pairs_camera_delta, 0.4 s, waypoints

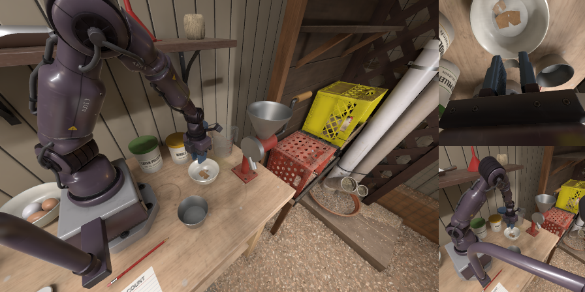R -80 44 575, 0 78 63, 78 39 -49, 22. Camera 537, 0 -77 -63

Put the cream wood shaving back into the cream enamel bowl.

position x=-6 y=+64 z=+46 rotation rx=+0.0 ry=-0.1 rz=-0.1 grip=-1
